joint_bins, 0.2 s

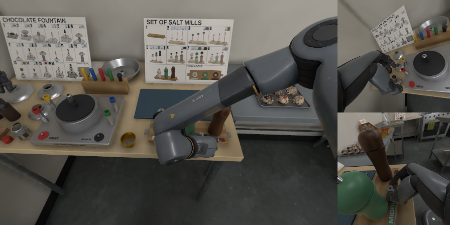R joints 100 34 -111 113 -111 98 41, 446 -122 894, 69 -6 -73, -21 -97 -12, 11, tips 18 24 124, 25 60 125, 6 44 74, -13 40 66. L joints 55 134 -57 117 -81 53 -141, 443 445 1106, 0 1 -100, -89 -46 0, 56, tips 17 -10 124, 27 -83 125, 6 -83 124, -13 -40 66. Torso joints 642. Base. Head 0 49. Camera 128 1 1394, 66 0 -75, 0 -100 0

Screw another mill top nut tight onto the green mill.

131 131 130 131 130 129 127 0 128 131 127 128 126 127 128 128 127 128 128 127 128 128 128 128 128 128 128 148 128 128 128 128 128 128 128 128 128 128 128 128 128 128 128 128 128 128
